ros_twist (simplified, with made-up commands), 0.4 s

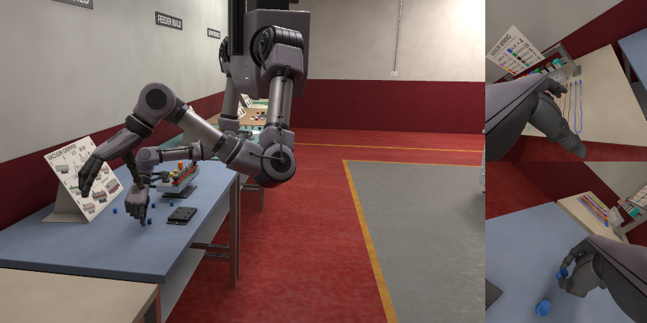R 417 -154 34, 0 0 -100, 37 93 0, 3, tips 14 34 123, 22 61 125, 5 43 67, -11 40 59, -27 38 54. L 498 376 336, 0 0 -100, -100 0 0, 96, tips 15 12 123, 26 -105 124, 5 -106 125, -16 -106 122, -40 -102 103. Base. Camera 480 1292 615, -29 -93 -24, -96 29 1

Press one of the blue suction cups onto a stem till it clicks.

right_twist: {linear: {x: -0.110, y: -0.192, z: 0.126}, angular: {x: -0.01, y: 0.01, z: -1.38}}
right_gripper: {position: 0.000}
right_thumb: {thumb_x: 0.000, thumb_y: 0.000, thumb_z: 0.000}
right_index: {index_x: 0.000, index_y: 0.000, index_z: 0.000}
right_middle: {middle_x: 0.000, middle_y: 0.000, middle_z: -0.005}
right_ring: {ring_x: 0.000, ring_y: 0.003, ring_z: -0.004}
right_little: {little_x: 0.000, little_y: 0.000, little_z: -0.003}
left_twist: {linear: {x: 0.000, y: 0.000, z: 0.000}, angular: {x: 0.00, y: 0.00, z: 0.00}}
left_gripper: {position: 0.096}
left_thumb: {thumb_x: 0.000, thumb_y: 0.000, thumb_z: 0.000}
left_index: {index_x: 0.000, index_y: 0.000, index_z: 0.000}
left_middle: {middle_x: 0.000, middle_y: 0.000, middle_z: 0.000}
left_ring: {ring_x: 0.000, ring_y: 0.000, ring_z: 0.000}
left_little: {little_x: 0.000, little_y: 0.000, little_z: 0.000}
cmd_vel: {linear: {x: 0.000, y: 0.000}, angular: {z: 0.000}}
